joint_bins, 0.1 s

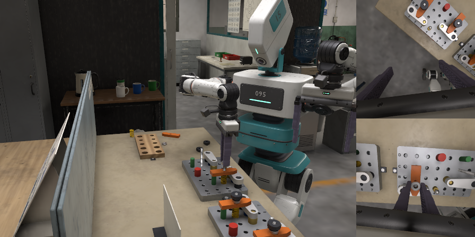R joints 101 2 -89 70 -80 95 -69, 484 36 968, 0 -1 -100, -68 -74 1, 25. L joints 134 44 -118 69 -64 106 -149, 499 360 1126, 0 0 -100, 17 -99 0, 128. Torso joints 315. Base. Camera 1433 597 1476, -73 -61 -30, -64 77 0

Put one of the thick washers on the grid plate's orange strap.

126 129 127 130 126 126 129 1 128 128 128 128 128 128 128 255 128 128 128 128
